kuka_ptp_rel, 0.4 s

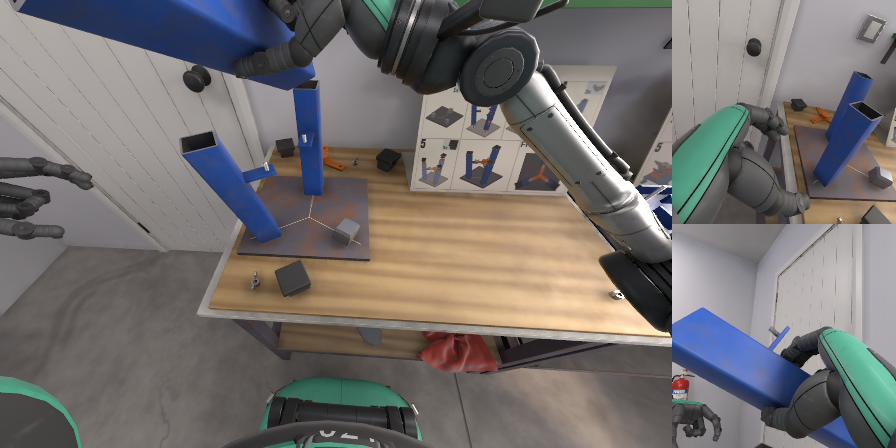R joints 69 34 -47 122 86 -21 23, 403 113 413, -9 93 -35, 46 35 81, 44, tips 17 14 124, 23 73 125, 6 73 124, -10 43 56, -22 42 51. L joints -9 30 67 128 99 -89 28, 340 385 241, 26 -77 -58, -96 -25 -11, 72, tips 15 -4 124, 23 -90 125, 7 -90 126, -10 -40 66, -22 -39 59. Torso joints 211. Base. Head 4 42. Camera 154 6 453, 63 5 -78, 7 -100 -1

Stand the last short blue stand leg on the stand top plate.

R: PTP_REL {A1 -0.77, A2 -2.16, A3 0.09, A4 -6.50, A5 15.62, A6 -11.15, A7 -5.25}
R: GRIP(28.7)
L: PTP_REL {A1 -0.01, A2 -0.02, A3 0.05, A4 0.07, A5 0.02, A6 -0.02, A7 0.03}
L: GRIP(71.7)
